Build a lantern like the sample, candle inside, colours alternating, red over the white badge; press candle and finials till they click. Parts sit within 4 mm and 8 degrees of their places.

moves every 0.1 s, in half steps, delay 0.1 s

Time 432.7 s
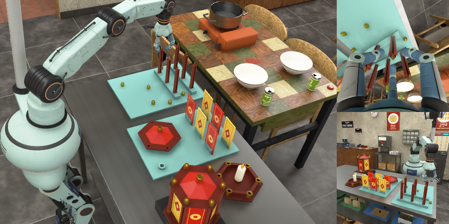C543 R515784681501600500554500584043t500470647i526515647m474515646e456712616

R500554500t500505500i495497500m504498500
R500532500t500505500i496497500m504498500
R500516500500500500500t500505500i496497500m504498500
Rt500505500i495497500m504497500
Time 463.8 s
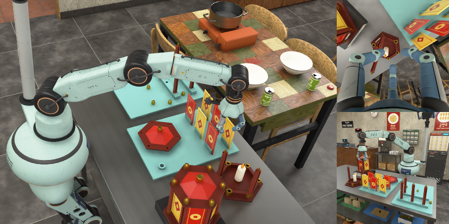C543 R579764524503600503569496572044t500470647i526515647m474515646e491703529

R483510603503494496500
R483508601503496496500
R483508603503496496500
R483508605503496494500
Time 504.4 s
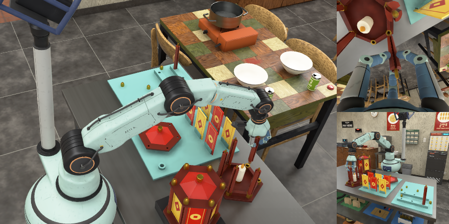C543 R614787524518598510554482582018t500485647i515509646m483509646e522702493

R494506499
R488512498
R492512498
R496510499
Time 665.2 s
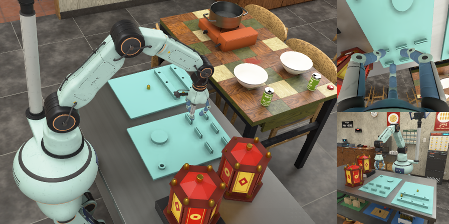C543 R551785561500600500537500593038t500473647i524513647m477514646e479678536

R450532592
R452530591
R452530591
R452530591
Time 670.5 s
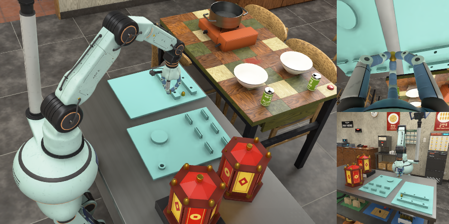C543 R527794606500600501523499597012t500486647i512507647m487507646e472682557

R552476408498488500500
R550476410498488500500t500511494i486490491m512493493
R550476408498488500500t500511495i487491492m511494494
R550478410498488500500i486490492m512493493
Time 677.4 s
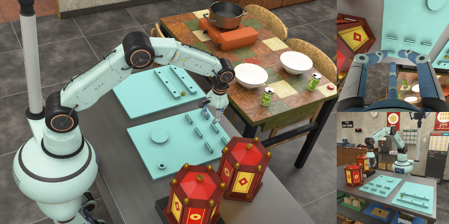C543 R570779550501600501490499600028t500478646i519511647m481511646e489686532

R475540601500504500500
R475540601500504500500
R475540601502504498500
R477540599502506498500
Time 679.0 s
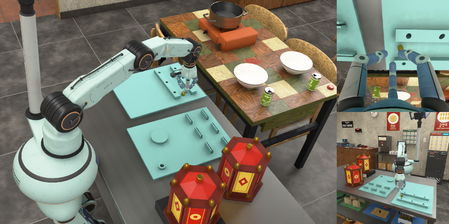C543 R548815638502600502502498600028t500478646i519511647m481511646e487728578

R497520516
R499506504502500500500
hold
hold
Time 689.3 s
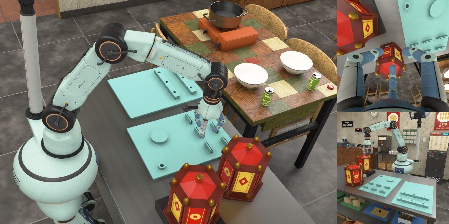C543 R555751504500600501537499593049t500468646i529517647m472516646e470669513

hold
hold
hold
hold
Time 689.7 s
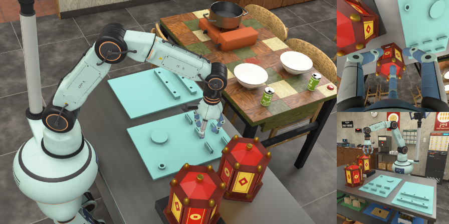C543 R555751503500600500537500593049t500468646i529517647m472516646e470668513

hold
hold
hold
hold
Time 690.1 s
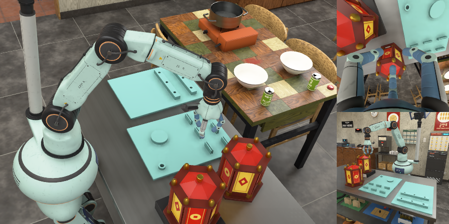C543 R555751503500600500537500593049t500468646i529517647m472516646e470669513

hold
hold
hold
hold
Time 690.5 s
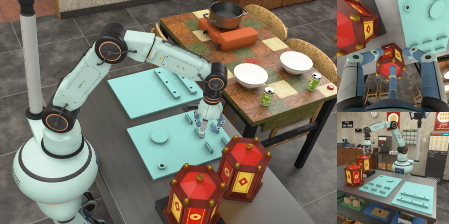C543 R555751503500600500537500593049t500468646i529517647m472516646e470669513

done
